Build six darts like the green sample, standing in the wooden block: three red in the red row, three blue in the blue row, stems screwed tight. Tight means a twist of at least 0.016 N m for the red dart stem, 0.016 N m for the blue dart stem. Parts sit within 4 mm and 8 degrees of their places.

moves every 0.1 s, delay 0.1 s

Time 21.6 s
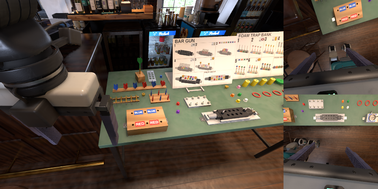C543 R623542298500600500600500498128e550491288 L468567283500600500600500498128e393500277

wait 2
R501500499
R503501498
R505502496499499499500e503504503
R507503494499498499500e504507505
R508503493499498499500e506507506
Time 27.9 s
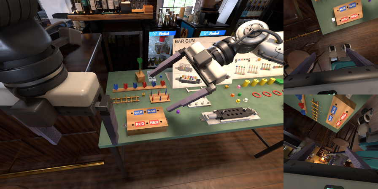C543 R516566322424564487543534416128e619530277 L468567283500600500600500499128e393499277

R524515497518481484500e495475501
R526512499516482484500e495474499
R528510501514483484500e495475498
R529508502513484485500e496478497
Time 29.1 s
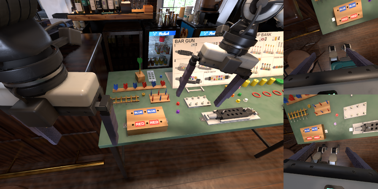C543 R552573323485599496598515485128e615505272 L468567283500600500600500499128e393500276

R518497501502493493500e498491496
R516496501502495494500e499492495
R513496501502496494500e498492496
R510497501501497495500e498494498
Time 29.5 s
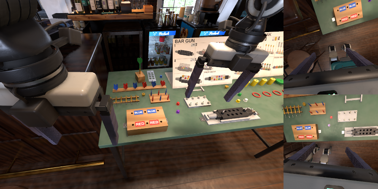C543 R560572324496600499600504495128e614501270 L468567283500600500600500498128e393500276

R507498501500498497500e499497499
R505499501500499498500e500498499
R503499500500499499500
hold
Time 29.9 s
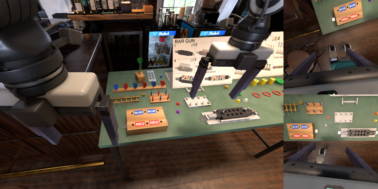C543 R563571324500600500600500498128e614500269 L468567283500600500600500498128e393500276

hold
hold
L501500500
L502501499499499499500
L505501499499498497500
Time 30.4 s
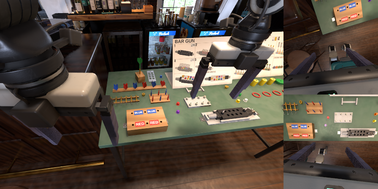C543 R563571324500600500600500498128e614500269 L468567283501600500600499499128e393500277

L507502499498497496500
L510503498497496495500e498500498
L513503497497495494500e498499497
L515502497496494492500e497501497
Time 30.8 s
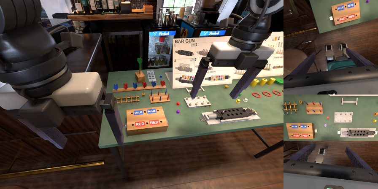C543 R563571324500600500600500498128e614500269 L473568282508600496600492505128e393500276

L517503497495493491500e496503498
L520502498495491490500e496503499
L522501498494490488500e495504498
L524500499493489487500e494504497
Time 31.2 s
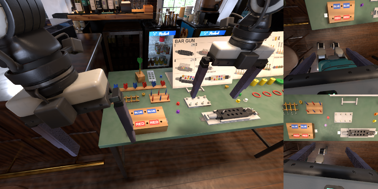C543 R563571324500600500600500498128e614500269 L481569281525596490596478519128e391501275

L526498502492487486500e495504497
L527496504492485485500e494505496
L528493507492484485500e494505497
L529491510491483484500e493505497
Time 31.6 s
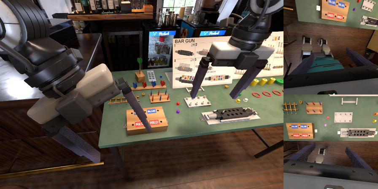C543 R563571324500600500600500498128e614500269 L494567283547587487582462543128e389503274

L528488514490482482500e493505495
L527485518490481481500e492505494
L526482523490480481500e492504495
L523478527489479480500e492505495
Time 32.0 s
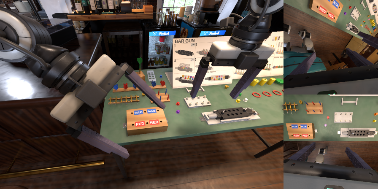C543 R563571324500600500600500498128e614500269 L506561291572569492553452570128e386505273

L520474532489478479500e493505495
L517470536490477478500e494503495
L513465541491477477500e496502496
L508461545492477477500e498499496
